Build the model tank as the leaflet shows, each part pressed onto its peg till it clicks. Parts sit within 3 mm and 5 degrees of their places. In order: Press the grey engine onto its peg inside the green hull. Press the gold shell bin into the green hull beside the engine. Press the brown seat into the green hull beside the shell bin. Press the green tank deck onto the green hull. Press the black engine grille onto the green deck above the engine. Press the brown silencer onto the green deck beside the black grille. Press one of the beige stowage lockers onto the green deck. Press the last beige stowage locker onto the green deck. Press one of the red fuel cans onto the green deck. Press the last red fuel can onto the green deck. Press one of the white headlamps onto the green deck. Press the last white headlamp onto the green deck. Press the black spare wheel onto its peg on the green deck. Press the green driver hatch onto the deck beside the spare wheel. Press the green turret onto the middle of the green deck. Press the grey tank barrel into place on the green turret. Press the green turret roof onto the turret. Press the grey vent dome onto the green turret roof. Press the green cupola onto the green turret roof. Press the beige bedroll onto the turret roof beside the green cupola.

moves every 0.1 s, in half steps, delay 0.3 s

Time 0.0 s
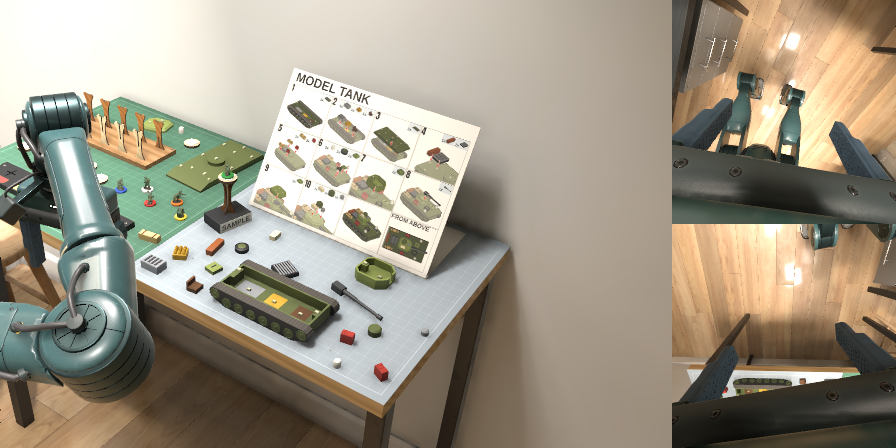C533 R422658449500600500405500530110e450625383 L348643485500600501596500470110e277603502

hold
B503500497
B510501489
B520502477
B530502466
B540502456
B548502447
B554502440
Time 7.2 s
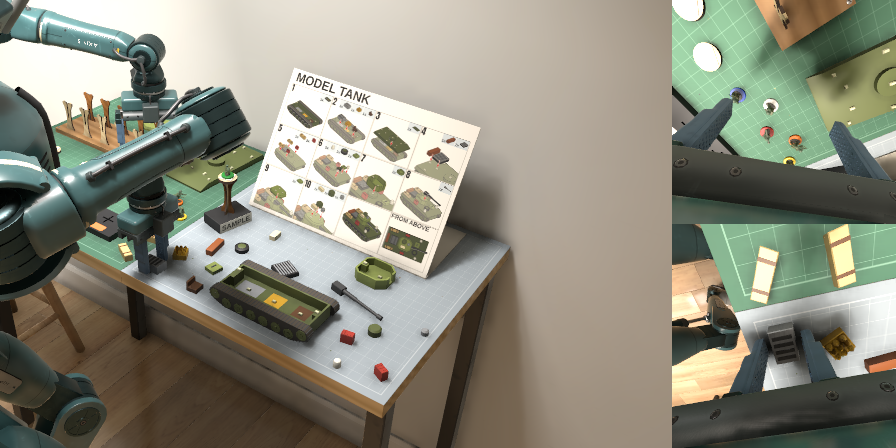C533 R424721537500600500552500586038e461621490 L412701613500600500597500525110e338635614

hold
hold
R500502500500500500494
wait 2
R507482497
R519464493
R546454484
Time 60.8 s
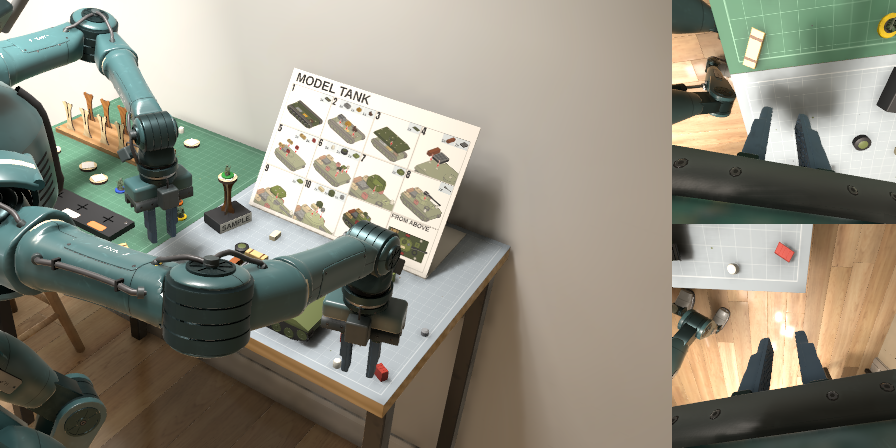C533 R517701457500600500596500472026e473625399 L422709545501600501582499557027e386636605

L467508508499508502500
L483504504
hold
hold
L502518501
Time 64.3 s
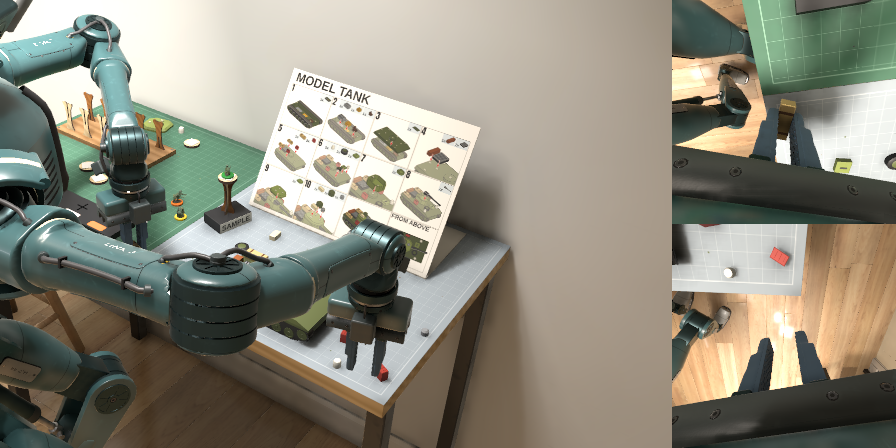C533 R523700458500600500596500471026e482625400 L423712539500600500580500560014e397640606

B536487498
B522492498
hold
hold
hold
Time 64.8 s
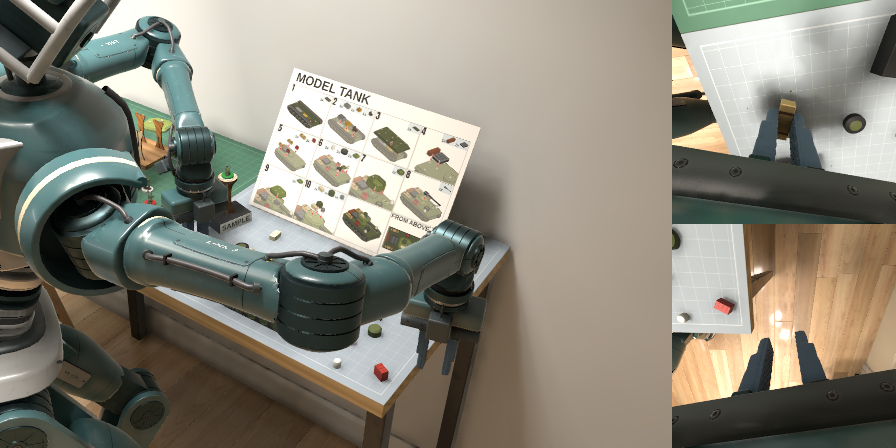C533 R548701461500600500596500471026e504625404 L449712543499600500580500560014e421640610

hold
hold
hold
L506484487500494500500
L515468472500488500500
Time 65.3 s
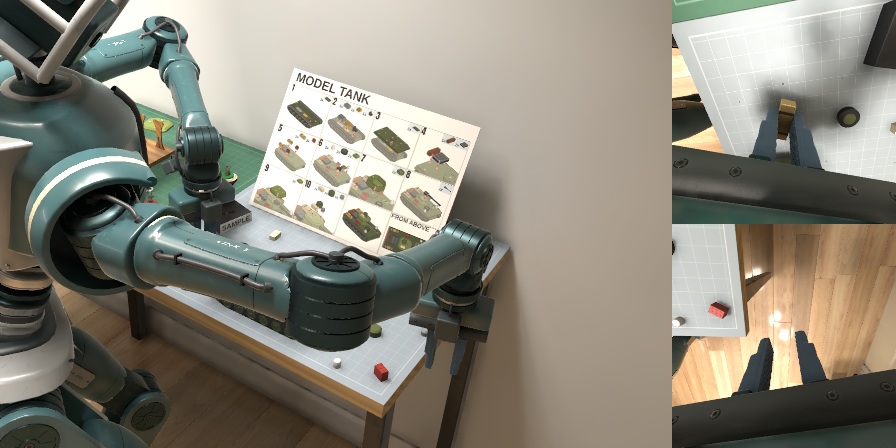C533 R548701461500600500596500471026e504625404 L449712543500600500580500560014e421640610

L526450455500482500500
L532440442500476500500
L534454434502474501500
L534478431502474501500
L534500431500472500500
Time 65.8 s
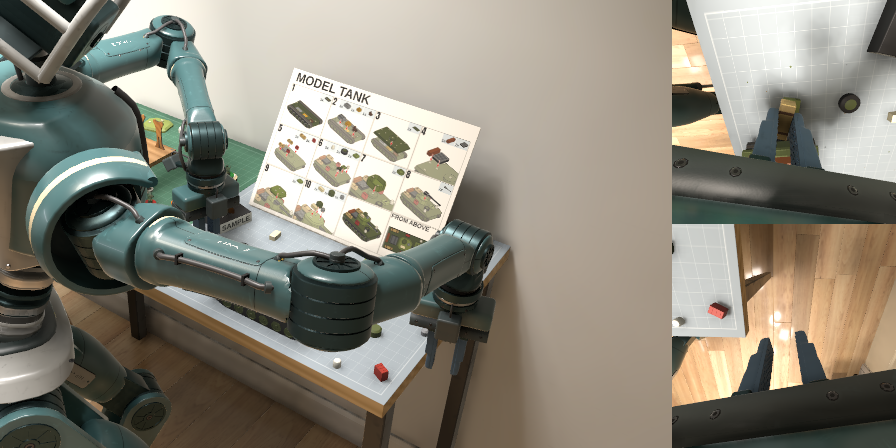C533 R548701461500600500596500471026e504625404 L454702534500600500571500570014e430636603

L532516437498474499500e547512444
L523524455498482499500e532510456
L512524477500490500500e517510477
L505516492e506512490
L501506498e500508500
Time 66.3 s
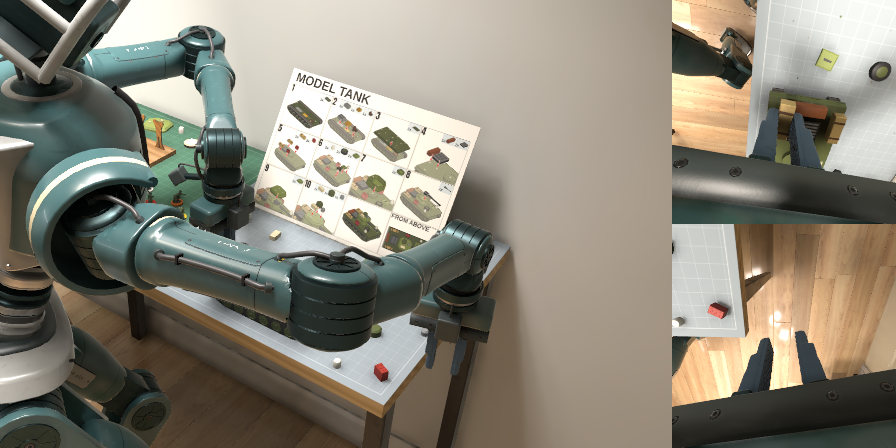C533 R548701461500600500596500471026e504625404 L462701517499600500554500584014e444637588

Le499500502
hold
hold
L500508500
L498516499499502497500
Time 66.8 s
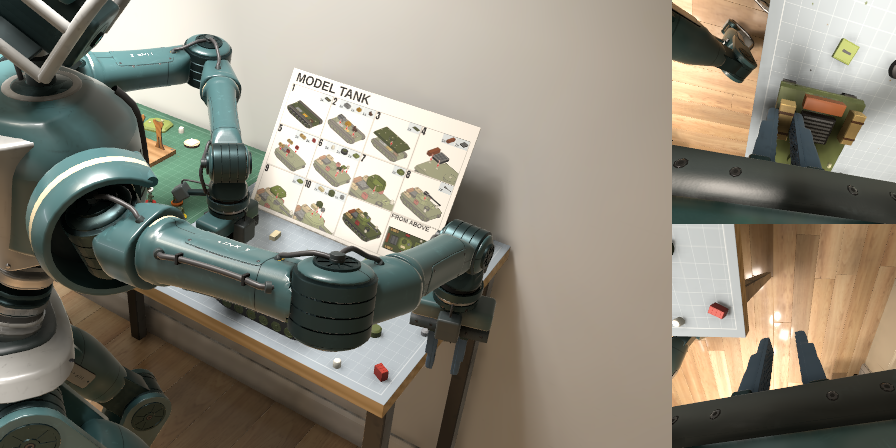C533 R548701461500600500596500471026e504625404 L463704516499600500552500586014e445639587

L499516497
L500512500500500500500
L500510500
L500510500
L500514500
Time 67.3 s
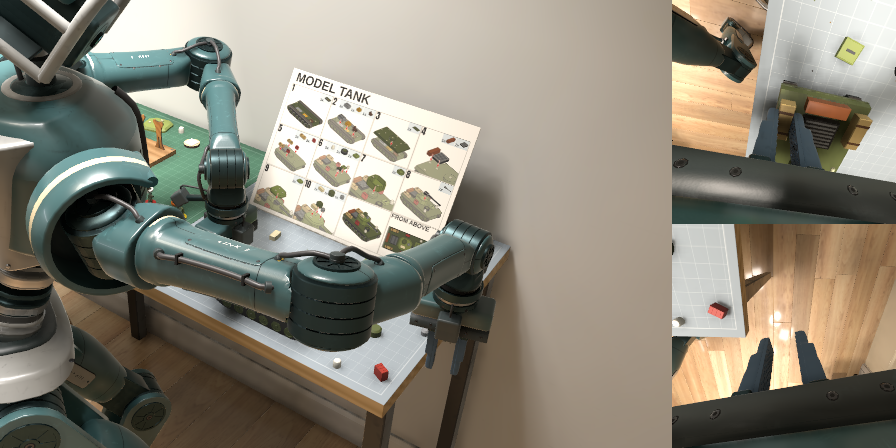C533 R548701461500600500596500471026e504625404 L463708515500600500552500585014e445640587

L500520500
L500524500
L500528500
hold
L500526500
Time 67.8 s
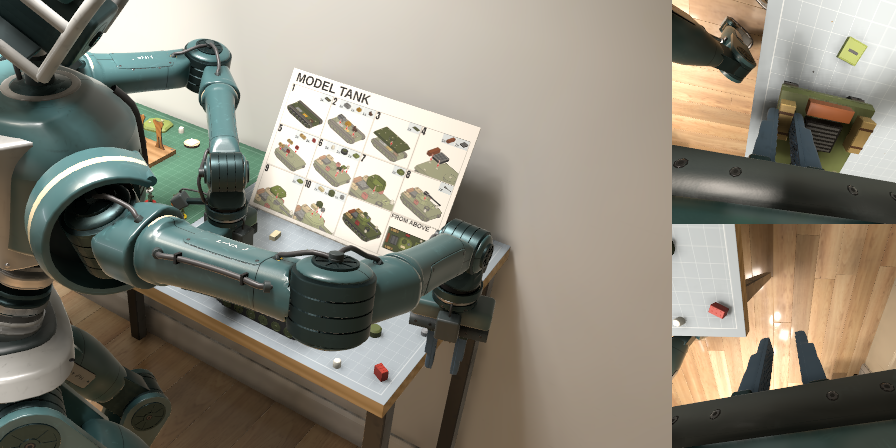C533 R548700461500600500596500471026e504625404 L463708515500600500552500585014e445641587

L500514500
L500504500
L500502500
hold
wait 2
R491506506500510500508 L500500500500500500510
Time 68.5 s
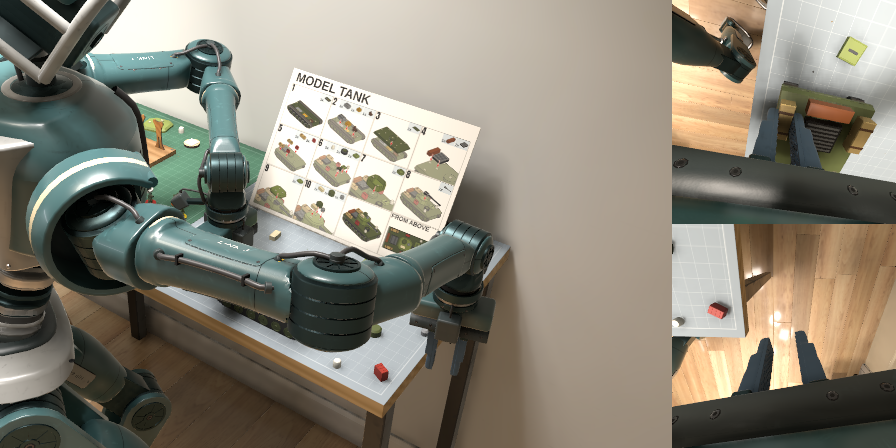C533 R548701461500600500596500471026e504625404 L463708515500600500552500585014e445641587

R479514515500522500500 L500498500500500500505
R464522524500536500500 L499480502
R453528534500550500500 L496460507500502500500
R445532539501556498500 L490460524500510500500
R443532538501558498500 L483468546499520502500
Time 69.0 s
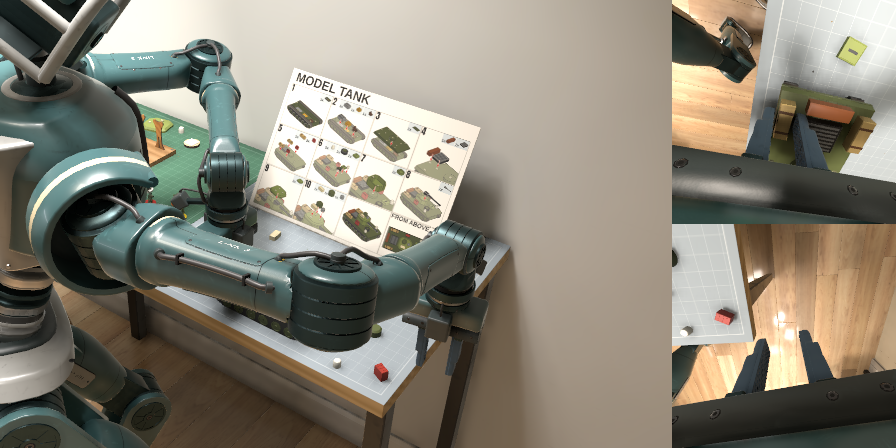C533 R544703464500600500589500455034e504626404 L463707516500600500552500585019e445640587

R451528533500552500500 L472478575499534502500
R461522528500542500500e511498521 L463488597500544500500
R473516521500528500500 L457498610500548500500
R483510513500518500500 L456502612500550500500
R491506504502510501500 L457504610500550500500
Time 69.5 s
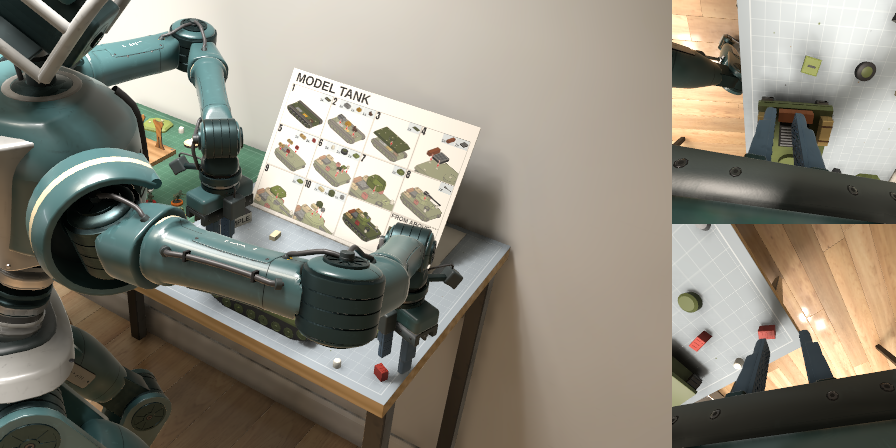C533 R530711473500600500558500418034e506627408 L457699532500600500572500570019e432634602

L456506612500550500500e366492556
L454506611500550500500e365494538
L457504610500550500500e367498523
L464504595502544501500
L470504578502536501500
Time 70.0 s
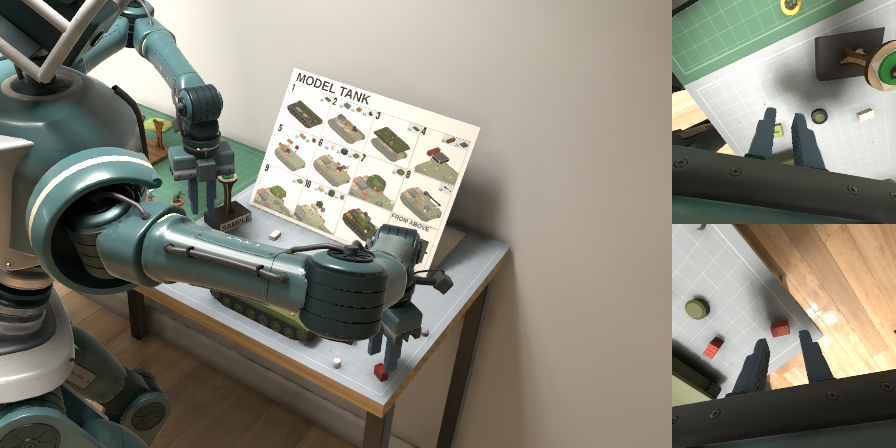C533 R527712475500600500550500414034e507627409 L444700563500600499596500529019e396633619

L479502556500526500500
L487502536500516500500
L494502517502508501500
hold
hold
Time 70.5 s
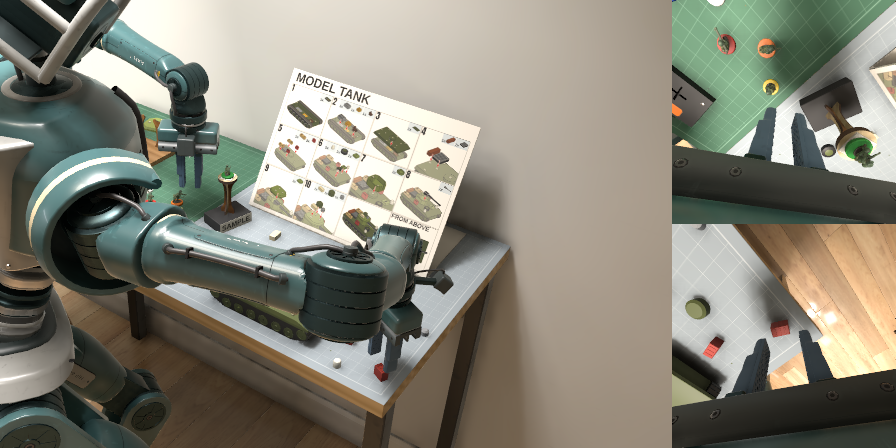C533 R527712475500600500550500414034e507627409 L437700582500600499600500499019e373634620

R503500507
R504500512
hold
hold
hold
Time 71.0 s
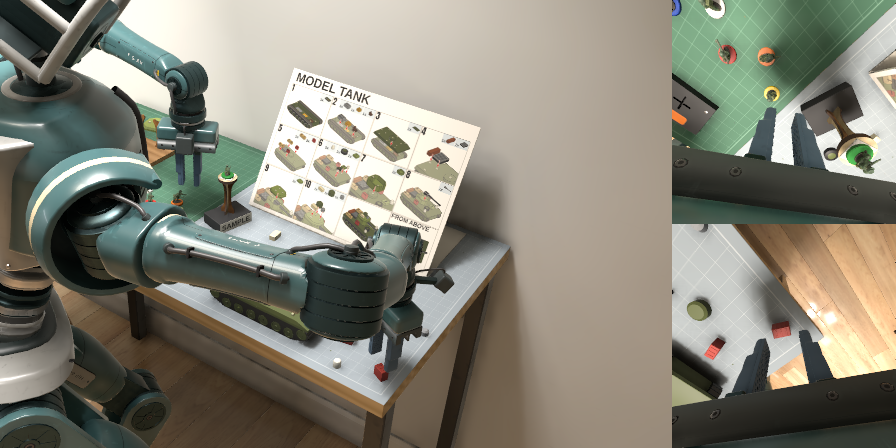C533 R528712476500600500550500414034e507627410 L436701582500600500600500498019e373634620

R500518500
R500534500
R501538498
R501534498e504524505
R498522499e502522501
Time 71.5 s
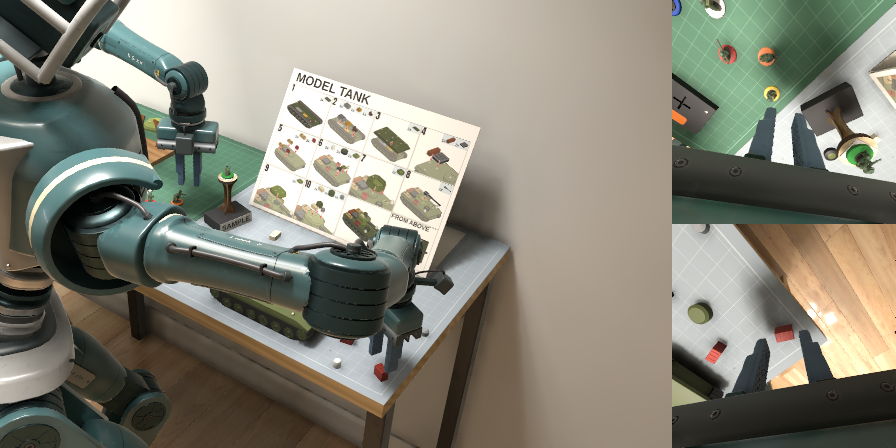C533 R528717476500600500550500414034e508628411 L436701582500600500600500498019e373634620

R500510500500500500482
hold
hold
hold
hold
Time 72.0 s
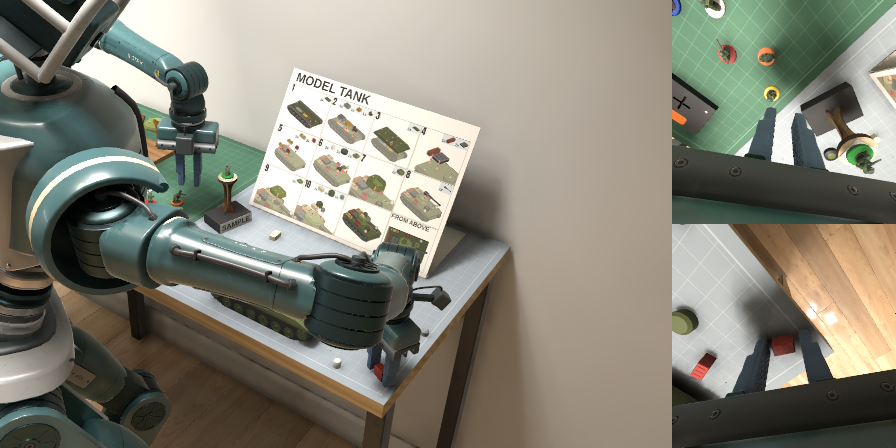C533 R528721476499600500550500414025e509632412 L436701582500600500600500498019e373634620

hold
R500500500500500500494
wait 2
R493482503
R482464510500496500500
R459452524500488500500
R439450537500482500500
R421448547500478500500
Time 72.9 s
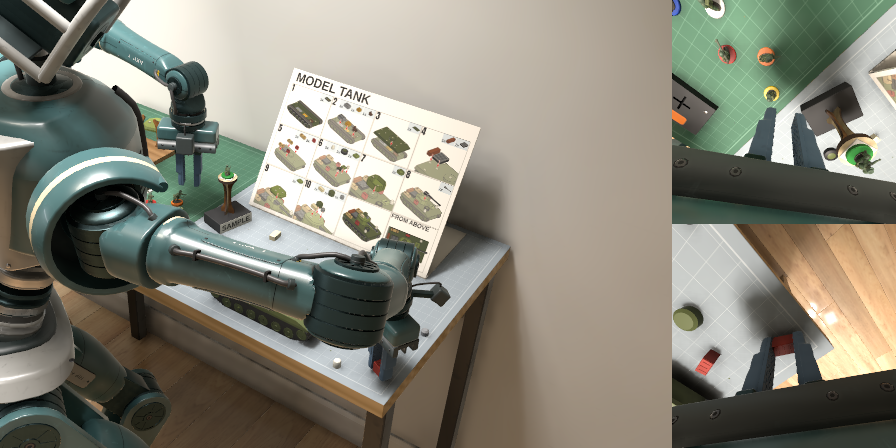C533 R526717477500600500552500414021e508631411 L436701582500600500600500498019e373634620

R413448552500476500500
R408458553500474500500e514472546
R404472556499474502500e517472567
R400486558499474502500
R403498557500474500500
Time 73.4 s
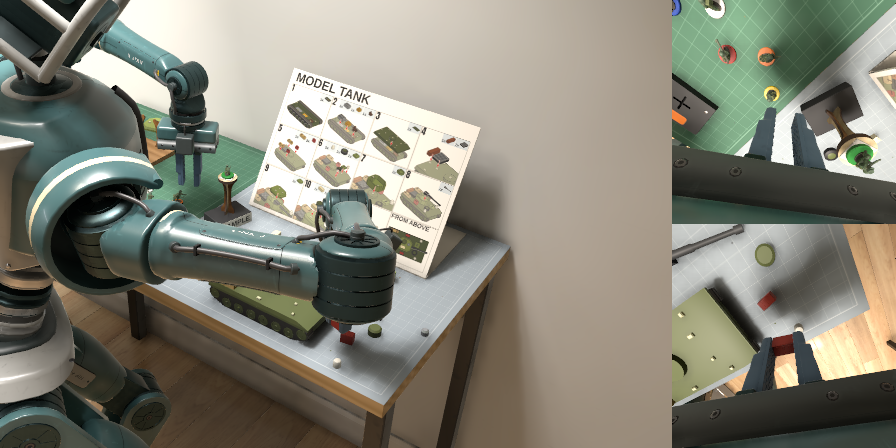C533 R504704490501600500569500427021e510624418 L436701582500600500600500498019e373634620

R414510550500476500500
R430518541501480503500
R451520529501486503500
R473518516500492500500
R489512507
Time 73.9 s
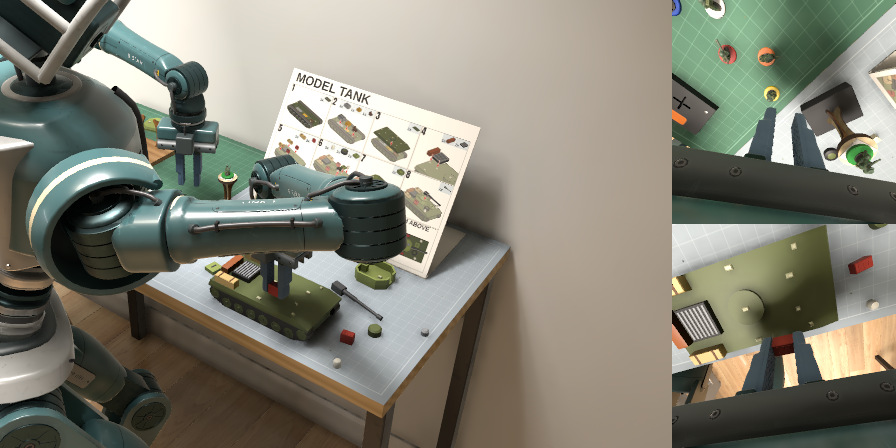C533 R479704503500600499584500445021e514623442 L436701582500600500600500498019e373634620

R496504502
hold
hold
R501504498502502501500
R501510498502502504500
R501512498
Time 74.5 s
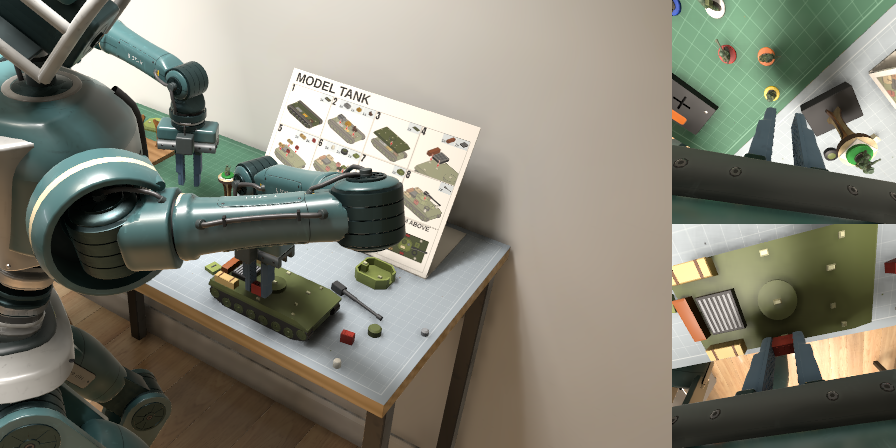C533 R475706505500600499586500448021e514625447 L436701582500600500600500498019e373634620

R500510500
R500510500
R500510500
R500512500
R500518500e500504507
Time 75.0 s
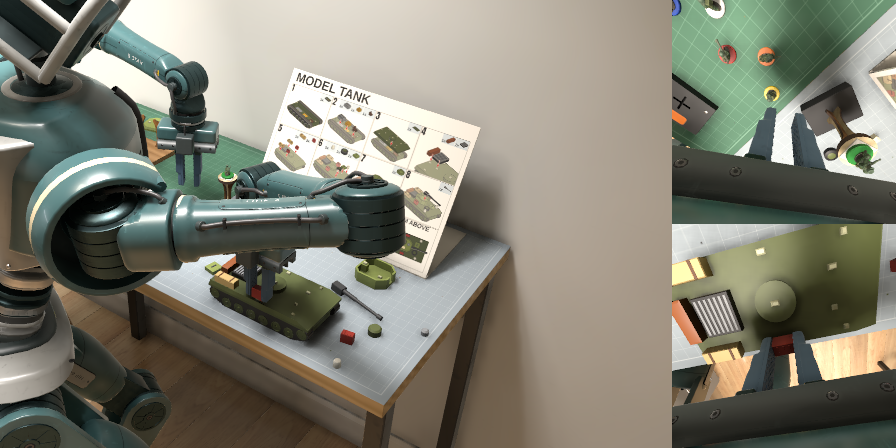C533 R476709505498600500585502448021e515627446 L436701582500600500600500498019e373634620

R500522500
R500524500
R500526500
R500524500
R500514500
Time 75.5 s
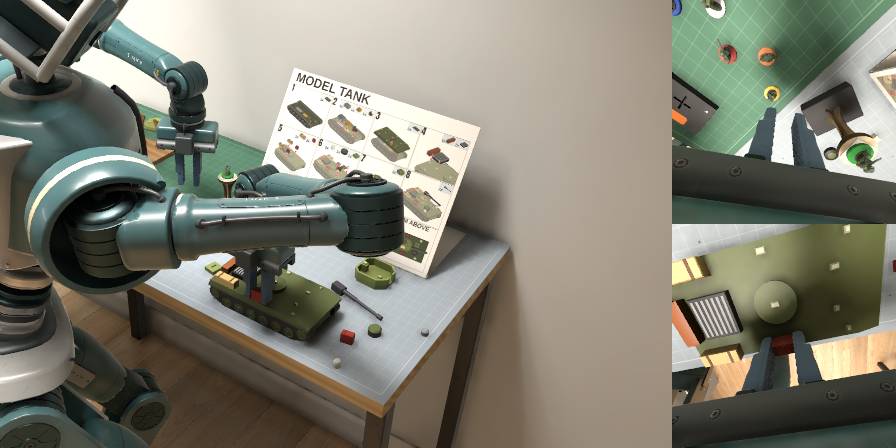C533 R476709505499600500585501448021e514626446 L436701582500600500600500498019e373633620

R500504500
R500502500
hold
hold
hold
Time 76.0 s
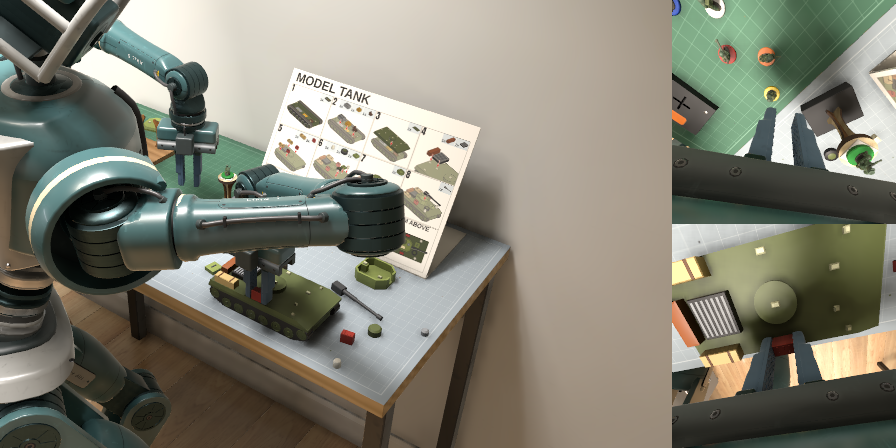C533 R476709505499600500585501448021e514626446 L436701582500600500600500498019e373634620

R500500500502500501510
R500500500502500501505
hold
hold
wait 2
R500498500
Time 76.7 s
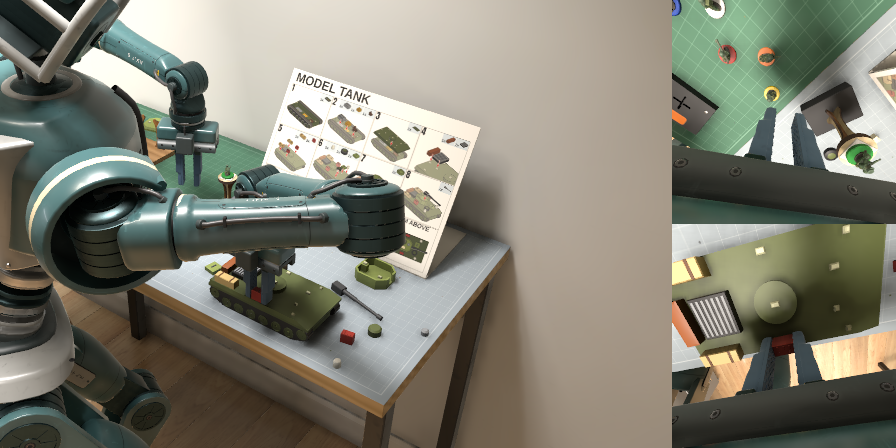C533 R476709505498600501585502448021e515626446 L436701582500600500600500498019e373634620

R500480500
R506458499
R523456493500498500500
R545466485498494499508
R575484478498490499500
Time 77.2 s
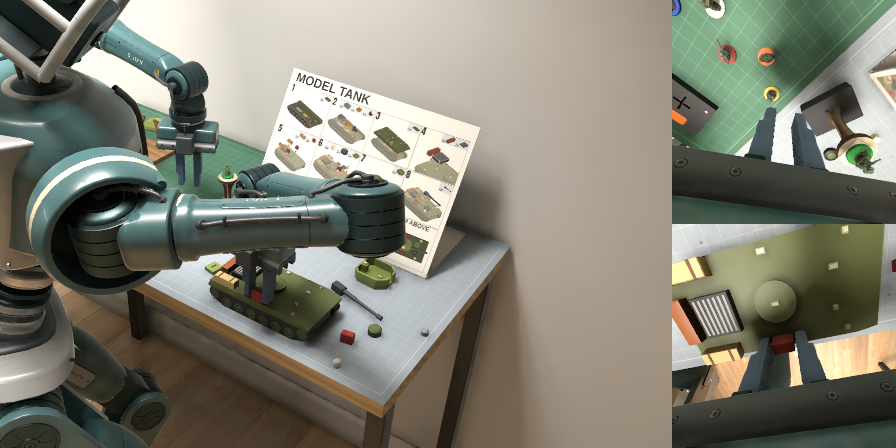C533 R476706505498600501585502448026e514624444 L436701582500600500600500498019e373634620

R601500471498486499500
R611516466498484499500
R606526467498484499500e493512451
R585536473498486499500e496514476
R565540479499490497500
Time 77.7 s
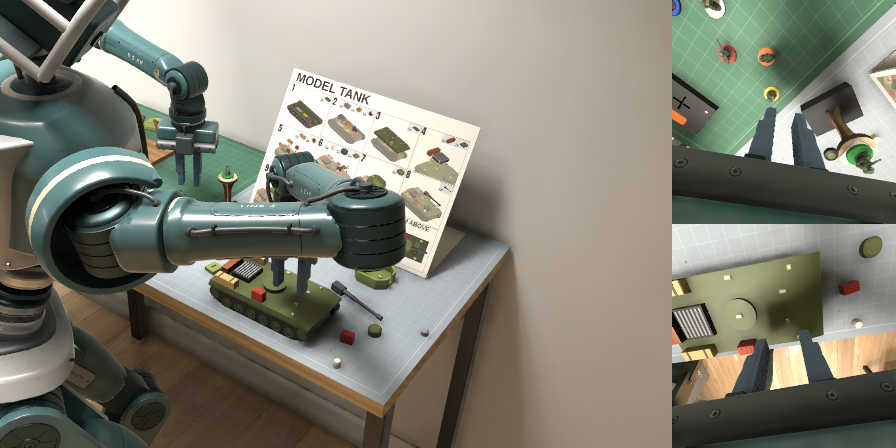C533 R495701500499600500589501455034e513623428 L436701582500600500600500498019e373634620

R538538488
R519532496500498500500
R507520500500498500500
hold
hold
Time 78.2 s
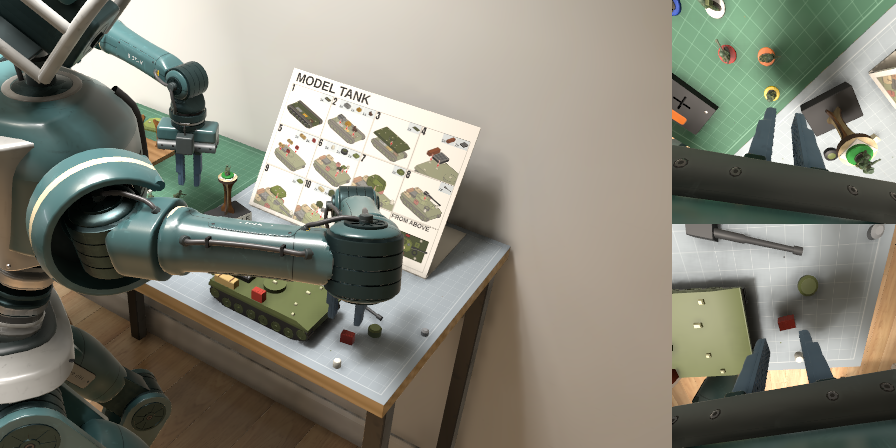C533 R513711494500600500593500463034e513628425 L436701582500600500600500498019e373634620

hold
hold
R500516504
R500534507
R501538506
R502532501
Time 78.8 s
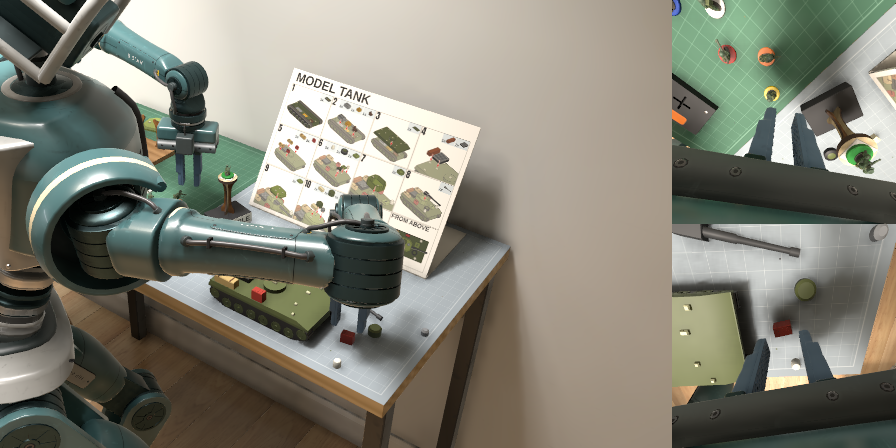C533 R514714495500600500593500464034e513629425 L436701582500600500600500498019e373634620

R500520500
R500512500500500500482
hold
hold
hold
